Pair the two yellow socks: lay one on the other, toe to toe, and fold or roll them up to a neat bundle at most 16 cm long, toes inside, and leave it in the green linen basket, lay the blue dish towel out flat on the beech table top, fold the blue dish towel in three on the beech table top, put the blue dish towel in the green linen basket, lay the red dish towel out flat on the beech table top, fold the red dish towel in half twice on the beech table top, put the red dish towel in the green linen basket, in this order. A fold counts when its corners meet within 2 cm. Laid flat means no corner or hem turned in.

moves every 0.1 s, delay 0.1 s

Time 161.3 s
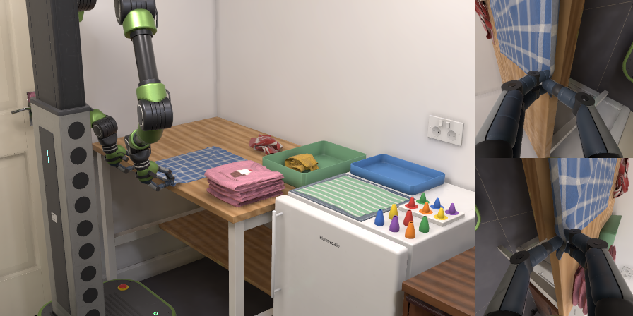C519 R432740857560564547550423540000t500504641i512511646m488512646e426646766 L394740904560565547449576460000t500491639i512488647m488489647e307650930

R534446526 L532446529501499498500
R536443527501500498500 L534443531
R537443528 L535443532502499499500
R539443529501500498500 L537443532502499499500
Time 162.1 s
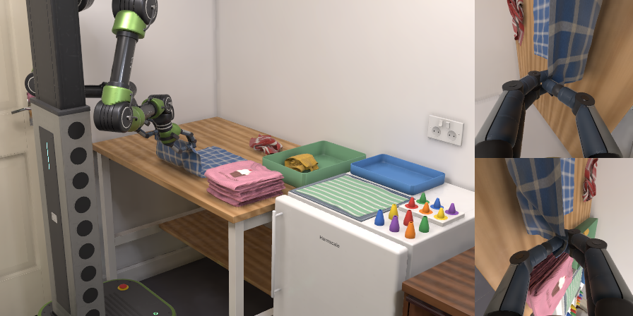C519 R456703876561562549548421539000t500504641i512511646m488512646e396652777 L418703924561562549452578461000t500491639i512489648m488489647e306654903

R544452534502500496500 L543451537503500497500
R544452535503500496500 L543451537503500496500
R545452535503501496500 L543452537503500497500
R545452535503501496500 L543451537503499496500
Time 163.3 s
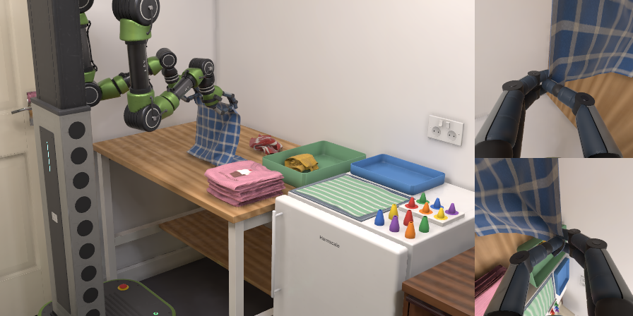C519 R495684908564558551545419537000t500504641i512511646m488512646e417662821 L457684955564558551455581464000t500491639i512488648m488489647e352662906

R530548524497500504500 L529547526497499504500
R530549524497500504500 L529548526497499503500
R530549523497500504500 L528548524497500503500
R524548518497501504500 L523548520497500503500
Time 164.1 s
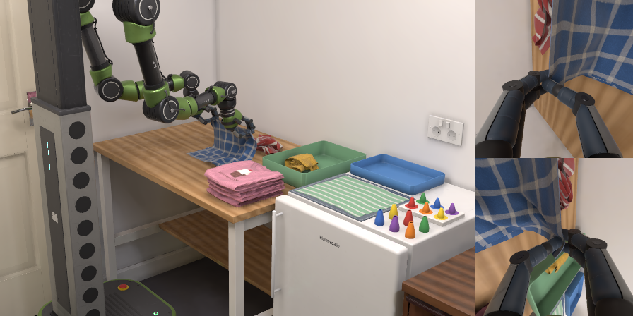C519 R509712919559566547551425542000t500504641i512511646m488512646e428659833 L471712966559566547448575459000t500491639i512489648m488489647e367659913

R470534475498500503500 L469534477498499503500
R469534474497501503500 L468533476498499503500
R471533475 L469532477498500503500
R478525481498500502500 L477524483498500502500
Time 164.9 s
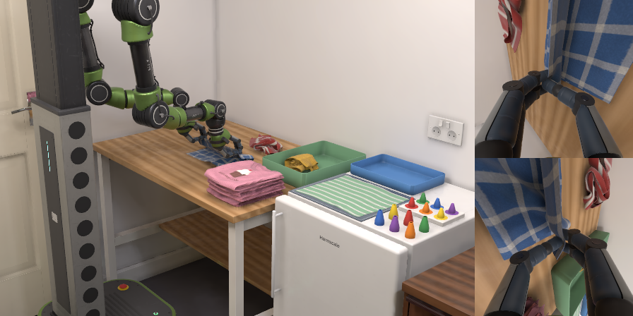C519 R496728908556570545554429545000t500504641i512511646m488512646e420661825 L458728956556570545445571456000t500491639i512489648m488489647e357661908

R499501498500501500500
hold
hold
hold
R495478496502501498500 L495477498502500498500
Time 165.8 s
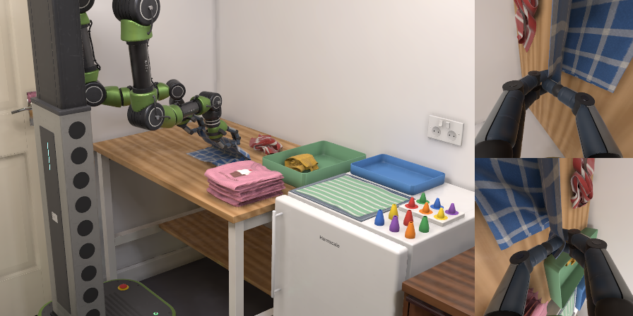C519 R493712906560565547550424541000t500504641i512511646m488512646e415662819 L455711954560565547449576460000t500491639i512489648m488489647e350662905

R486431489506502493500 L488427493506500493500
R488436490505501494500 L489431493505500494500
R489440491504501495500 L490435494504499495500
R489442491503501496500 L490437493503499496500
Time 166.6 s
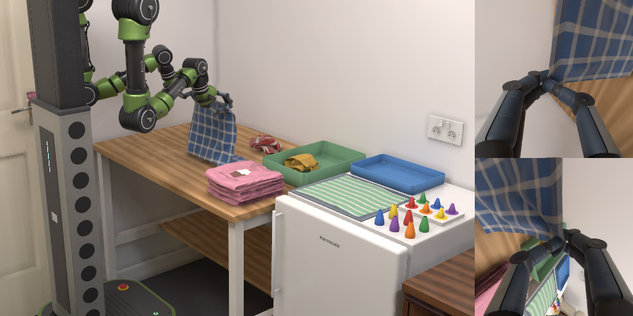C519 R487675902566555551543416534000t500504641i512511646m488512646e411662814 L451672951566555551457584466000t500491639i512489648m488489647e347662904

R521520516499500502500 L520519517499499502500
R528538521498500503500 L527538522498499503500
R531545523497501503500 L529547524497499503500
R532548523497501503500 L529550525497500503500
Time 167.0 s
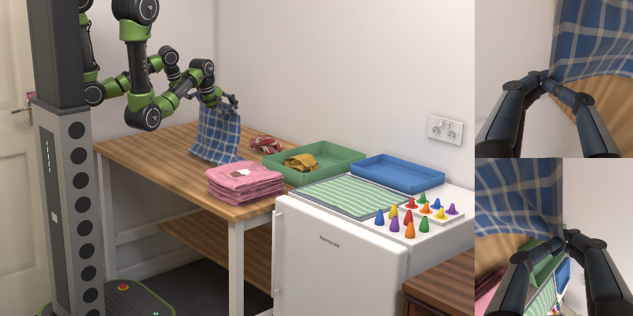C519 R495683908565557550545418535000t500504641i512511646m488512646e416662820 L459681957564557551455582465000t500491639i512489648m488489647e354662906

R531549523497500504500 L528550525497500503500
R530549523497500504500 L528550524497500504500
R529549522498500504500 L527551524497499504500
R524548517498501504500 L522551519497499504500
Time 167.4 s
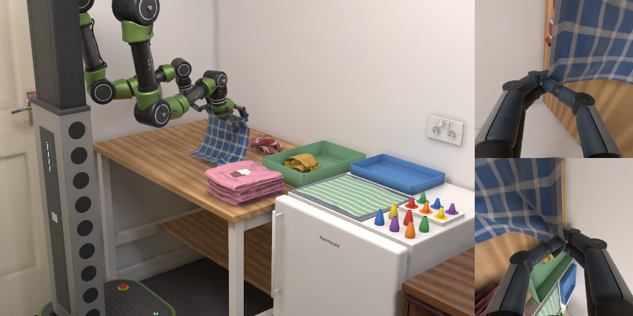C519 R505699916562562548548421538000t500504641i512511646m488512646e424660829 L468697964562562549451579462000t500491639i512489648m488489647e363660911

R515547510497501504500 L512549511497500504500
R499543498497501504500 L496545499497500503500
R485538487497500503500 L482540488498500503500
R475535480498500503500 L472537481498500503500
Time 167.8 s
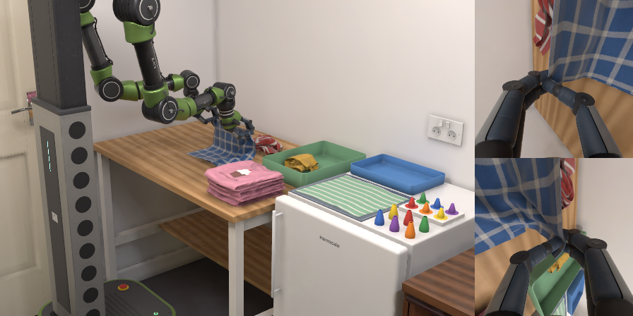C519 R507713917560566546552425540000t500504641i512511646m488512646e427660832 L470712966559566546448575460000t500491639i512489648m488489647e366659912

R470534476498500503500 L468535477498500503500
R470533476498501503500 L467535476498499503500
R471532477498501503500 L469534478498499503500
R479524483 L478525484
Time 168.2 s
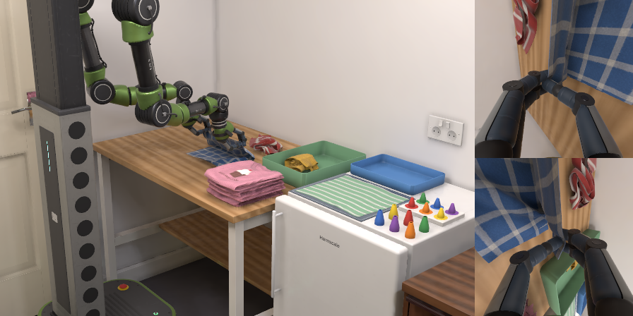C519 R498723910558569545554427542000t500504641i512511646m488512646e421661826 L460723958557568545446573458000t500491639i512489648m488489647e358661909

R488514489499500501500 L486515491499500501500
hold
hold
hold
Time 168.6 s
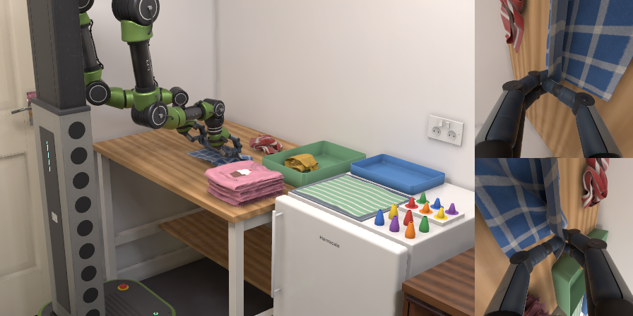C519 R495727908557569544555428543000t500504641i512511646m488512646e420661824 L457727956557569545445572457000t500491639i512489648m488489647e356661908

hold
R496479496502501498500 L495478498502499498500
R492458493504501496500 L493456495503499496500
R489440491505500494500 L490438493505500494500
R487433490505500493500 L489432492505500493500
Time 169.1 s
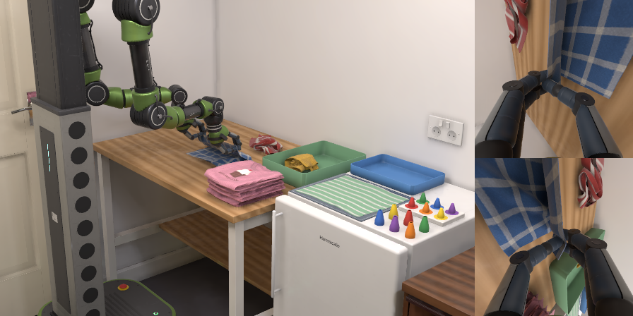C519 R494719907558567546553426541000t500504641i512511646m488512646e416662820 L457719955558567546447574459000t500491639i512489648m488489647e352662906

R487432490505500493500 L489431492505500493500
R488434490505501493500 L490432493505499493500
R490437491505501494500 L490436493504499494500
R490441492504501495500 L490439493504499495500
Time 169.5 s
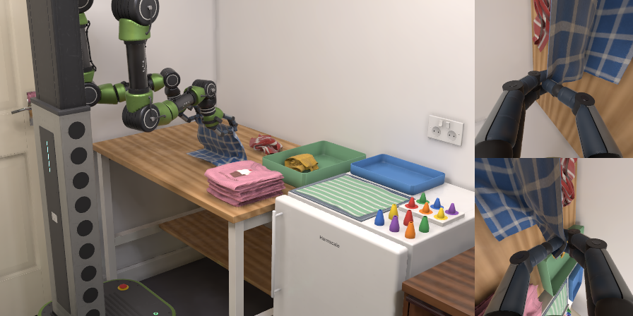C519 R490697904563560549547420537000t500504641i512511646m488512646e412662815 L454697953563560549453580463000t500491639i512489648m488489647e346662904

R490443492503500496500 L489441493503500496500
R490445491503500496500 L489442493503500497500
R490445491 L489443493503500497500
R490448492502501497500 L490446493503499497500
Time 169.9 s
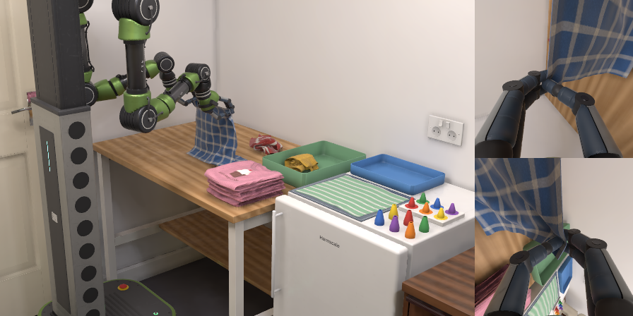C519 R487677902566555552543417534000t500504641i512511646m488512646e411662813 L451676950566555551456583466000t500491639i512489648m488489647e345662903

R493462494502501498500 L492461495
R496479496 L495477497
hold
R499497499
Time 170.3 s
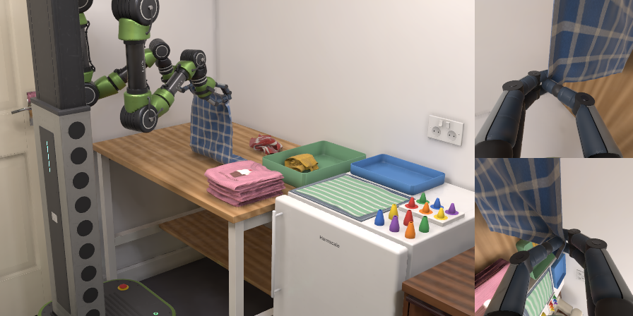C519 R486668901567553552542415533000t500504641i512511646m488512646e412662814 L449666949566553552458585467000t500491639i512489648m488489647e346662904

hold
hold
hold
hold
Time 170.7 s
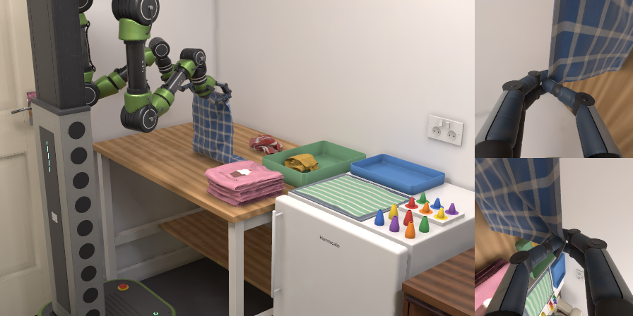C519 R486667901567553552542415533000t500504641i512511646m488512646e412662814 L449666949566553552458585467000t500491639i512489648m488489647e346662904

hold
hold
hold
hold
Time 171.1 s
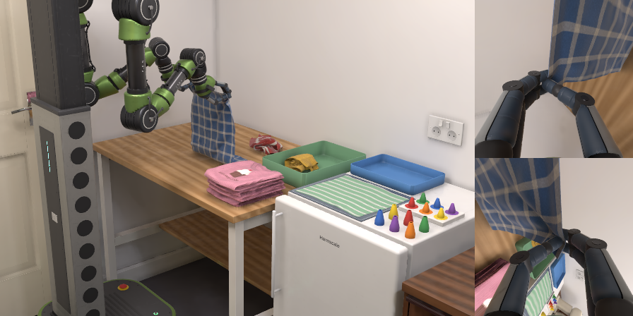C519 R486667901567553552542415533000t500504641i512511646m488512646e412662814 L449666949566553552458585467000t500491639i512489648m488489647e346662904

hold
hold
hold
hold
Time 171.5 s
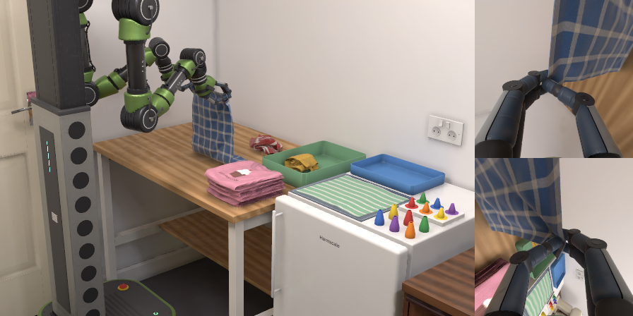C519 R486667901567553552542415533000t500504641i512511646m488512646e412662814 L449666949566553552458585467000t500491639i512489648m488489647e346662904

hold
R501502500 L500501501
R509508507500500500500 L508508507500500500500
R518515514499500500500 L517515514499501500500
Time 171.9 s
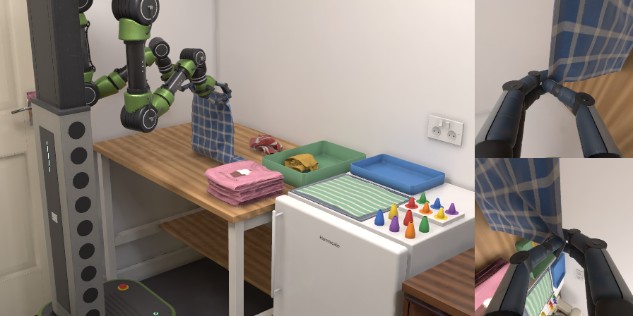C519 R486667901567553552542415533000t500504641i512511646m488512646e412662815 L449666949566553552458585467000t500491639i512489648m488489647e347662904

R525522520499500501500 L524522520499501501500
R528526522498500502500 L527525523498500502500
R529528522 L528527523498500502500
R527527520498500502500 L526526521498500502500
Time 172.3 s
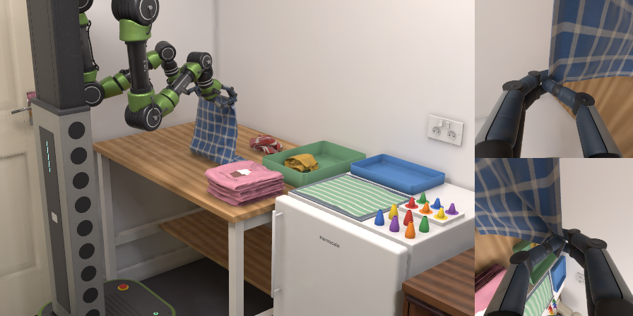C519 R494674907566555551543417534000t500504641i512511646m488512646e417662822 L457673955566555551456583466000t500491639i512489648m488489647e354661907

R519519514 L518519515
hold
hold
hold
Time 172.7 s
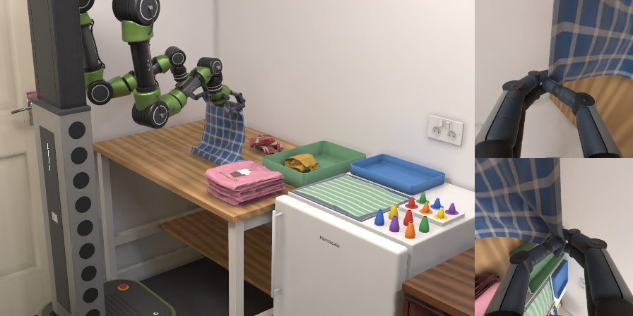C519 R500680912565557551544418536000t500504641i512511646m488512646e420661825 L463679960565557550455582465000t500491639i512489648m488489647e358661908

R499501499
hold
hold
hold
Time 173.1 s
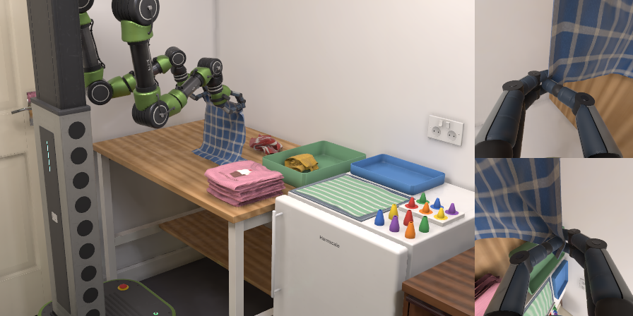C519 R500680912565557551544418536000t500504641i512511646m488512646e420661825 L463679960565557550455582465000t500491639i512489648m488489647e358661908

hold
hold
hold
hold
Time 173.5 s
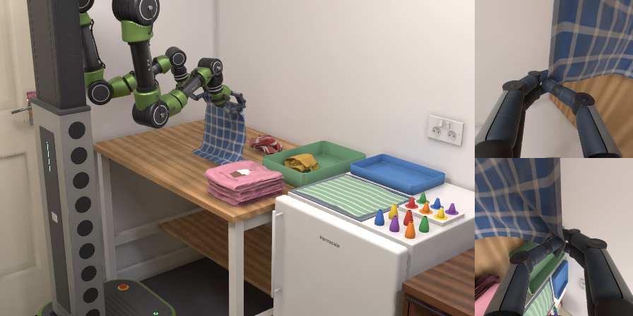C519 R500680912565557551544418536000t500504641i512511646m488512646e420661825 L463679960565557550455582465000t500491639i512489648m488489647e358661908

hold
hold
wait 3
R500502500500501501500 L500502501
R507515505499501502500 L507515506499499501500
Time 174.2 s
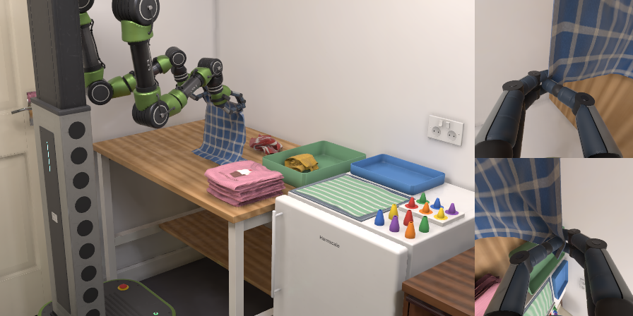C519 R500680912565557551544418536000t500504641i512511646m488512646e420661826 L463679960565557550455582465000t500491639i512489648m488489647e358661908

R515530510499501503500 L515530511498499503500
R521543515498501503500 L521542516498499504500
R523549517498501504500 L523548518497499504500
R524550517497501504500 L524550518497499504500
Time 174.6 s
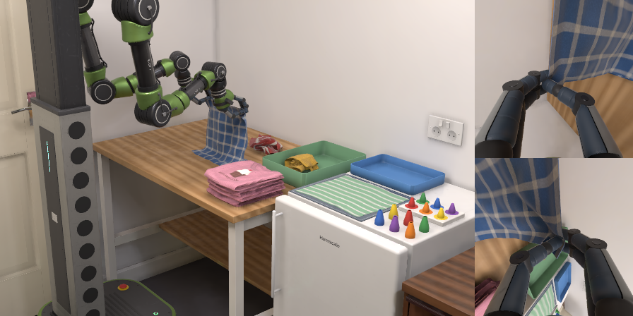C519 R505689915563560549547420537000t500504641i512511646m488512646e424660830 L468688963563560550453580463000t500491639i512489648m488489647e364660911

R521549515497501504500 L522550516497500503500
R512547508497501504500 L512548509497500503500
R500545499498500504500 L500545500497500503500
R488541490498500503500 L487540491498500503500
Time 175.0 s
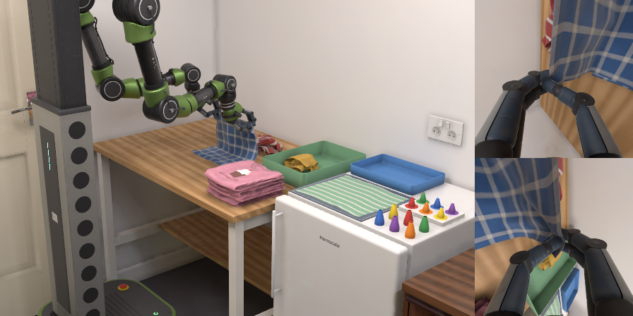C519 R511705920561564547551423539000t500504641i512511646m488512646e429659835 L474704968561564548450577461000t500491639i512489648m488489647e370658914

R479537483498500503500 L478537484498500503500
R473535480498500503500 L473535480498500503500
R472534479498500503500 L472534479498499503500
R472534478498501503500 L471534479498499503500
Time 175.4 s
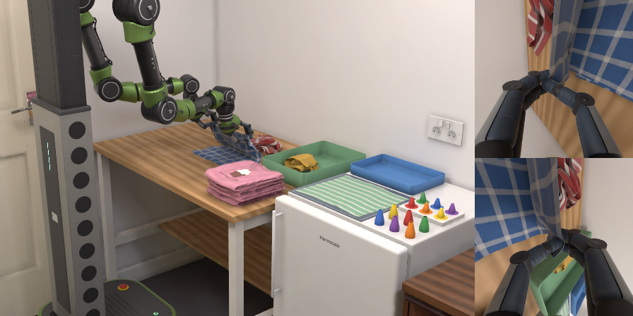C519 R505717915558567546553426541000t500504641i512511646m488512646e425660830 L468716963558567546447574459000t500491639i512489648m488489647e364660911

R473532479498501502500 L473533480
R480524485 L480524485498500502500
R487514490499500501500 L487514491
hold
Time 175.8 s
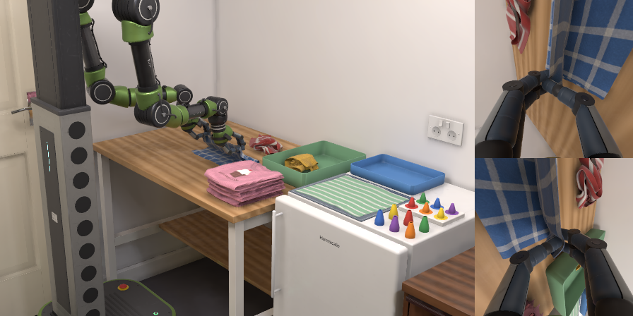C519 R497726909557569544555428542000t500504641i512511646m488512646e421661826 L461726957556569545445572457000t500491639i512489648m488489647e359661909

R497503498
hold
hold
hold
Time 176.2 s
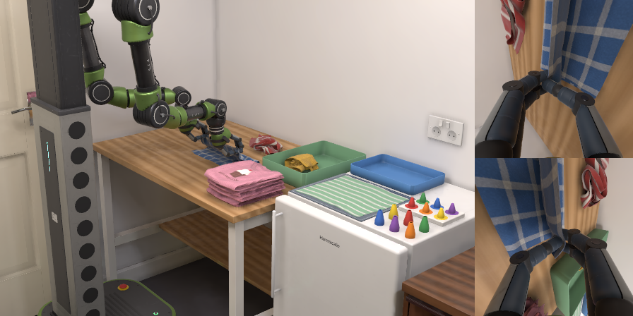C519 R497727909557570544555428542000t500504641i512511646m488512646e421661826 L460727957556570544445572457000t500491639i512489648m488489647e359661909

R494506495501501499500 L494505496501500498500
R489512492502501498500 L490511493502500497500
R486516489502501497500 L487516490503501497500
R484517488502501496500 L485518489503501497500
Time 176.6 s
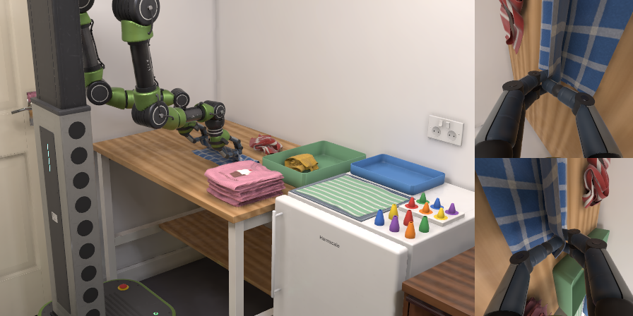C519 R495729908558568545554427541000t500504641i512511646m488512646e419662824 L458729956558568545447573458000t500491639i512489648m488489647e356661908

R484518487502501496500 L485519488503501497500
R485518488502501497500 L486518489502501496500
R488514491 L489513492
R493508494501500499500
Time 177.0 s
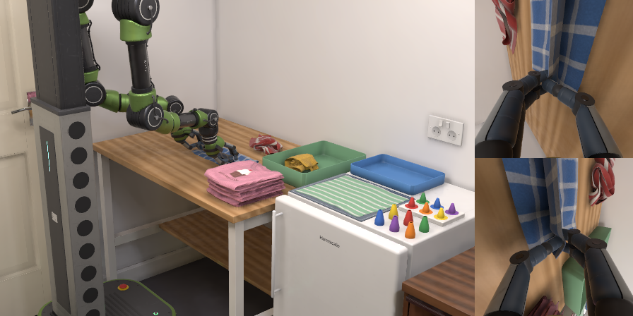C519 R491735904561565545552424539000t500504641i512511646m488512646e415662819 L454735952561565546449576461000t500491639i512489648m488489647e351662906

R496504497501500499500
hold
hold
hold
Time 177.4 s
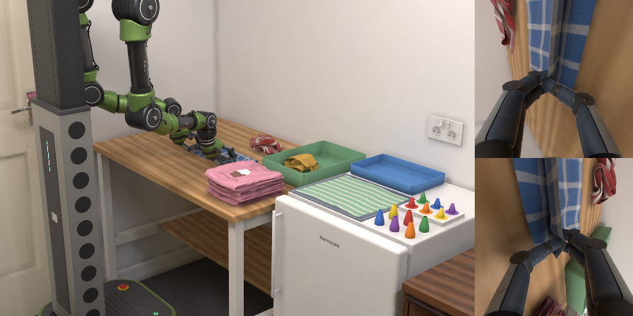C519 R490735904561564546551423539000t500504641i512511646m488512646e415662819 L454735952561564546449577461000t500491639i512489648m488489647e350662905

hold
R499499499t500517488i500478489m500477490 L499499499t500486489i500524486m500524487
R499498499t500503497i500488495m500487495 L499498499t500501498i500514492m500514493
R498497498t500486503i500500499m500498499 L498497499t500519505i500501497m500501498
R496497496t500480505i500504501m500503501 L496496497t500525507i500496499m500496500
R491496493t500479505i500505500m500505501 L492496494t500527508i500494500m500494500
